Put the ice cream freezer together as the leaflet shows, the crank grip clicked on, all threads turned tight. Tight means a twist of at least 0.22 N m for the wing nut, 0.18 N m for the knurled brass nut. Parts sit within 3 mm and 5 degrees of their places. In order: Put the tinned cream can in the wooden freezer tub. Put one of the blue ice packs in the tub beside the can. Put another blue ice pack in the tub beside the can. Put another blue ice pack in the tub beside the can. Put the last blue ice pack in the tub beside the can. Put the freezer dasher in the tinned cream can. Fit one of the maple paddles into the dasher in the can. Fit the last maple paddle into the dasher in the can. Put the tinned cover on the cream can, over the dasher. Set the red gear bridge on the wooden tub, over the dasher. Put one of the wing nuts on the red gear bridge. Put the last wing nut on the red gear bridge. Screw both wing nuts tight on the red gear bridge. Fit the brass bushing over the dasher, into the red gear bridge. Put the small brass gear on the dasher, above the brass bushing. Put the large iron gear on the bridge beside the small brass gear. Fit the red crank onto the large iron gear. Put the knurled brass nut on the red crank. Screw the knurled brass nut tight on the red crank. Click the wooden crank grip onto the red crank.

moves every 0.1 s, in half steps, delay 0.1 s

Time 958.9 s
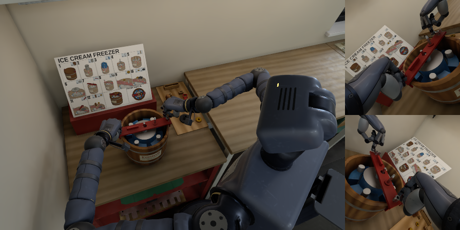C551 R507707419470595513414467538000t521544580i517549625m506544574r490540567l477538560e613665446 L455707392505595532485533407000t521456580i517453624m506456575r490460566l478461559e455657276

R532502489 L479500526
R522500478 L491500530
R514502472 L505498532i499495502
R502502468 L518498530
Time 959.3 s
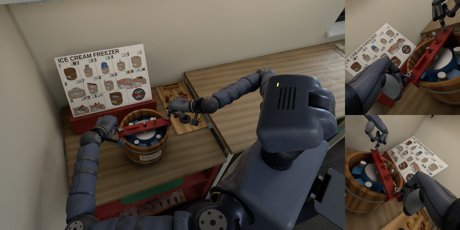C551 R514707418470594514414467539000t521544580i516553626m506544574r490540567l477538560e618665446 L450707397505595532485532407000t521456580i518456623m506456575r490460566l478461559e455659283

R490500465i500496499 L530500521i498494502e498486518
R478500467i501495498e460506501 L535500505i499495501
R468500479e458506500 L534500488
R464498493i500498499e464504499 L526500477
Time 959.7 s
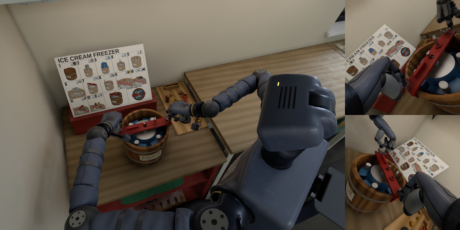C551 R513707413470595513414468539000t521544580i517547624m506544574r490540567l477538560e613666446 L456707401505595532485533407000t521456580i517449625m506456575r490460566l478461559e455657285

R468500505i500499500 L518500471
R475500521i500500501 L506500468
R485500530i499502501 L496502470
R499498534i499504501 L481502475
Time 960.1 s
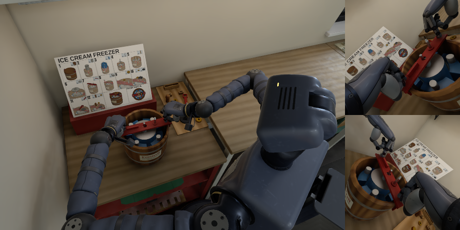C551 R506708413470595513413468538000t521544580i518541622m506544574r490540567l477538560e608667445 L459707396505594532485533407000t521456580i517450625m506456575r490460566l478461559e455655280

R511498532i499503501 L473500484i499499500
R524500528i499503501 L468500494
R532502519i499504501 L468500506i499499500
R535502505i499504501 L473498520
